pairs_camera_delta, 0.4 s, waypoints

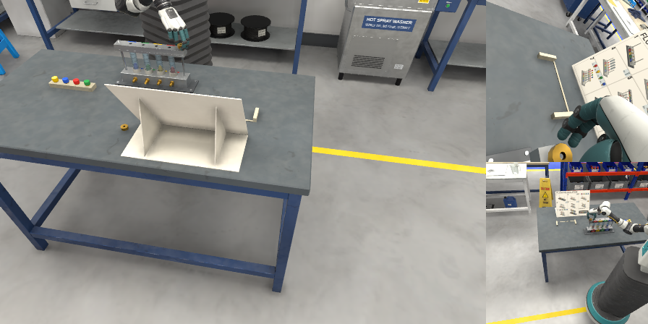R -252 -473 1329, -1 70 71, 64 55 -53, 35, tips 15 22 124, 24 72 125, 6 72 125, -10 40 66, -22 39 60. Base. Camera 1663, 1 -70 -71

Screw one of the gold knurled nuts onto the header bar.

position x=+28 y=+3 z=-5 rotation rx=+0.1 ry=-4.0 rz=-4.0 grip=+1 thumb thumb_x=+0 thumb_y=+1 thumb_z=+0 index index_x=+0 index_y=-1 index_z=+0 middle middle_x=+0 middle_y=-1 middle_z=+0 ring ring_x=+0 ring_y=+0 ring_z=-1 little little_x=+0 little_y=+0 little_z=+0 | base forward=+0 left=+0 turn_left=+0.0
